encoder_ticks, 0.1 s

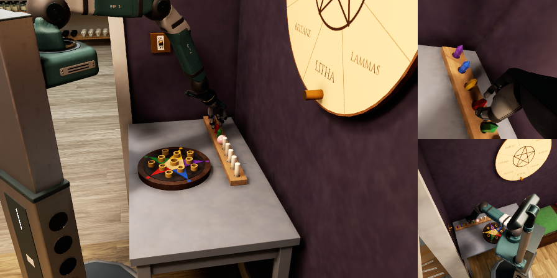R joints 12 87 69 -11 -4, 673 -121 60, -5 -3 -100, 99 -17 -4, 14, tips 15 26 125, 15 67 126, 6 43 74. Torso joints 895. Base. Camera -519 -1061 782, 68 57 -46, 64 -77 1
2189,3033,2837,1927,2008,14,15,26,125,15,67,126,6,43,74,895,0,0,2048

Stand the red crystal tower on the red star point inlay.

2189,3049,2820,1926,2008,7,15,31,124,15,63,125,6,43,74,895,0,0,2048
